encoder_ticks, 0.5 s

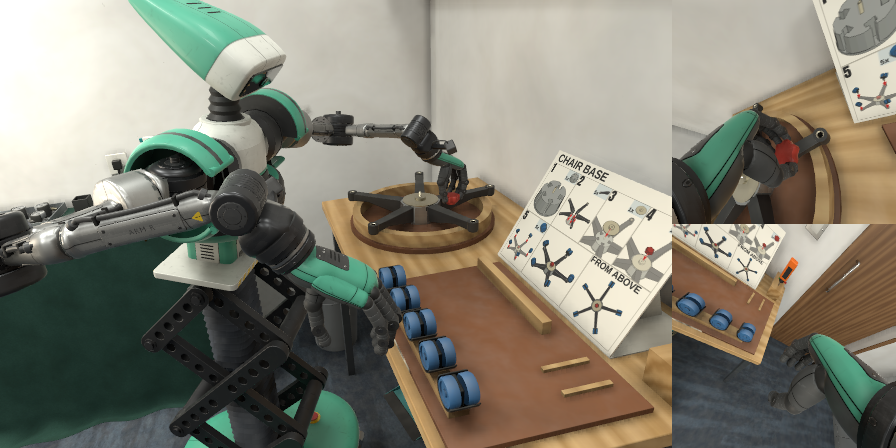R joints 87 111 -67 121 103 -63 -4, 387 -427 264, -2 0 -100, 96 26 -2, 49, tips 15 15 124, 21 79 125, 4 79 125, -13 80 122, -28 81 109. L joints 52 68 -46 120 39 -96 85, 492 338 144, 1 0 -100, -70 -71 -1, 33, tips 15 -22 124, 23 -69 126, 5 -71 125, -13 -62 122, -27 -64 109. Torso joints 237. Base. Camera 517 -893 637, -25 87 -41, 97 24 -9
3040,3316,1287,3424,3222,1327,1997,49,15,15,124,21,79,125,4,79,125,-13,80,122,-28,81,109,2644,2819,1523,3413,2493,952,3019,33,15,-22,124,23,-69,126,5,-71,125,-13,-62,122,-27,-64,109,237,0,0,2048

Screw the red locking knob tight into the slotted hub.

3039,3314,1284,3418,3223,1329,1993,50,15,15,124,21,79,125,4,79,125,-13,80,122,-28,81,109,2647,2813,1521,3410,2490,946,3018,18,21,-64,106,20,-41,116,5,-54,119,-13,-62,122,-27,-64,109,237,-27,71,2138
